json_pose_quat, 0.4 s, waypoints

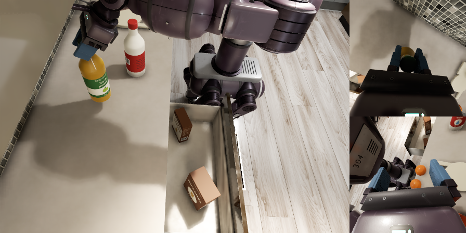R 445 -31 1163, -47 74 -47, 88 44 -18, 94. L 633 558 1145, 58 19 -79, 32 -95 0, 30. Camera 426 987 1547, -7 -52 -85, -99 -2 10
{"right": {"position": [0.445, -0.031, 1.163], "rotation": [0.471, -0.489, -0.706, -0.201], "gripper": 0.094}, "left": {"position": [0.633, 0.558, 1.145], "rotation": [0.052, -0.934, -0.151, -0.321], "gripper": 0.030}}

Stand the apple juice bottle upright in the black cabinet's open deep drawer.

{"right": {"position": [0.444, -0.031, 1.164]}, "left": {"position": [0.485, 0.587, 1.159], "rotation": [0.071, -0.922, -0.207, -0.319], "gripper": 0.000}}
